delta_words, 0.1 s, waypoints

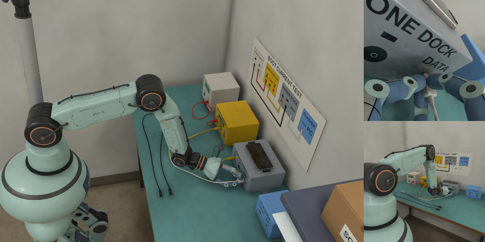R 256 1077 915, 93 24 -28, -21 -28 -94, 5, tips 0 -7 144, 8 7 146, -13 3 147. Base. Camera 1119, 1 65 76, 100 -2 0

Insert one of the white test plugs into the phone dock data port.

R right 1 up 2 near 2 tipaway 1 open 20t500487503i510503501m495508499 B500500500
